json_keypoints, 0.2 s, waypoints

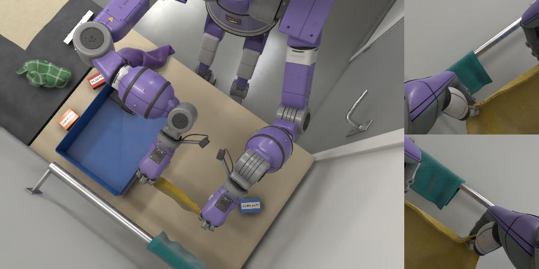R 607 -40 299, 41 -11 -90, 87 -23 43, 0, tips 17 44 123, 18 56 126, 4 50 124, -12 48 122. L 654 138 298, 41 -11 -91, -87 23 -42, 0, tips 18 -40 125, 22 -53 126, 4 -48 124, -12 -47 122. Base. Camera 576 99 1302, -14 -5 -99, -36 93 0
{"right": {"points": [557.3, -27.3, 407.7, 598.1, -38.1, 294.9, 615.5, -42.7, 303.5], "thumb": [16.7, 44.2, 123.2], "index": [18.4, 56.0, 126.1], "middle": [4.0, 50.4, 123.8], "ring": [-12.4, 48.4, 122.0]}, "left": {"points": [604.3, 150.4, 406.6, 644.8, 139.8, 293.7, 662.3, 135.2, 302.2], "thumb": [17.9, -40.4, 125.1], "index": [21.8, -52.8, 126.4], "middle": [4.4, -48.1, 124.3], "ring": [-12.1, -47.3, 121.6]}, "base": [0.0, 0.0, 0.000]}

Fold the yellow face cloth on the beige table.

{"right": {"points": [557.7, -27.7, 406.7, 598.1, -38.6, 293.8, 615.6, -43.3, 302.3], "thumb": [19.1, 70.3, 109.8], "index": [19.9, 35.7, 117.1], "middle": [4.8, 45.0, 121.1], "ring": [-12.4, 48.3, 122.0]}, "left": {"points": [604.1, 151.1, 406.7, 644.4, 140.5, 293.7, 662.4, 135.7, 302.4], "thumb": [19.0, -73.6, 108.3], "index": [18.9, -30.5, 116.5], "middle": [4.9, -40.8, 120.1], "ring": [-12.1, -47.2, 121.5]}, "base": [0.1, 0.1, 0.000]}
